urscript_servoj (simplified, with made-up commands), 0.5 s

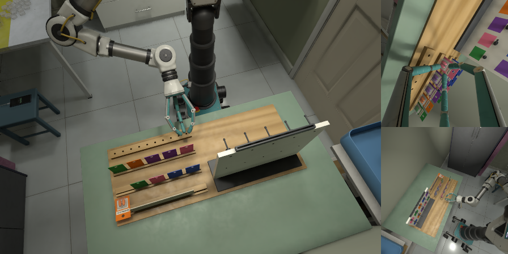R joints 27 59 -91 128 -30 -65 96, 466 -150 82, 80 12 -59, 58 8 81, 24, tips 0 -18 199, 16 9 199, -16 9 199. Torso joints 455. Base. Camera 851 -149 889, -44 3 -90, 13 99 -4
servoj([0.4789, 1.0221, -1.5803, 2.2259, -0.5252, -1.1306, 1.6698])
rq_move(220)
set_thumb([0.000, -0.018, 0.199])
set_index([0.016, 0.009, 0.199])
set_middle([-0.016, 0.009, 0.199])
set_torso([0.455])
set_base([0.000, 0.000, 0.0000])

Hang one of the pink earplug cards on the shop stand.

servoj([0.5166, 1.0168, -1.5676, 2.1967, -0.3582, -1.0928, 1.6026])
rq_move(219)
set_base([0.000, 0.000, 0.0001])
